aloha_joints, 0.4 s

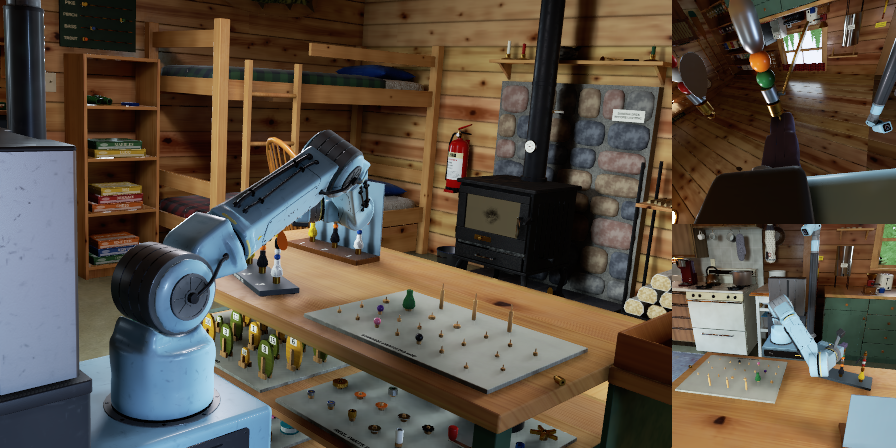R joints -7 63 33 65 -1 135 9, 501 349 169, -86 51 2, -51 -86 -1, 0. Torso joints 465. Base. Camera -427 -871 432, 67 72 -19, 74 -67 6
[-0.129, 1.095, 0.568, 1.139, -0.018, 2.352, 0.163, 0.00, 0.465, 0.000, 0.000, 0.000]

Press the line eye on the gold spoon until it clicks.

[-0.041, 1.020, 0.562, 1.237, -0.059, 2.336, 0.135, 0.29, 0.465, 0.000, 0.000, 0.000]
